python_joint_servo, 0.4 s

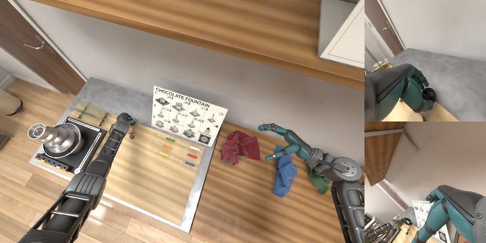R joints -39 37 27 116 117 -56 -4, 357 -309 424, -1 94 -34, 100 1 1, 96, tips 15 -12 123, 21 106 124, 4 106 125, -13 107 122. L joints 24 13 -18 36 -11 -24 71, 598 335 42, 16 -21 -96, -77 -64 1, 36, tips 15 -21 124, 24 -72 125, 6 -73 125, -10 -40 66. Torso joints 646. Base. Head 0 68. Camera 217 0 984, 37 0 -93, 0 -100 0
right.servo_j([-0.672, 0.648, 0.477, 2.031, 2.047, -0.983, -0.072])
right.gripper.move(0.096)
right.move_thumb(0.015, -0.012, 0.123)
right.move_index(0.021, 0.106, 0.124)
right.move_middle(0.004, 0.106, 0.125)
right.move_ring(-0.013, 0.107, 0.122)
left.servo_j([0.411, 0.218, -0.311, 0.634, -0.198, -0.418, 1.244])
left.gripper.move(0.036)
left.move_thumb(0.015, -0.021, 0.124)
left.move_index(0.024, -0.072, 0.125)
left.move_middle(0.006, -0.073, 0.125)
left.move_ring(-0.010, -0.040, 0.066)
torso.move(0.646)
base.move(0.000, 0.000, 0.000)
head.move(-0.002, 1.190)

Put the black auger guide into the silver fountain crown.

left.servo_j([0.410, 0.218, -0.311, 0.636, -0.199, -0.420, 1.245])
left.gripper.move(0.026)
left.move_thumb(0.015, -0.026, 0.124)
left.move_index(0.024, -0.067, 0.125)
left.move_middle(0.006, -0.068, 0.125)
base.move(0.000, 0.000, -0.001)
head.move(-0.005, 1.190)
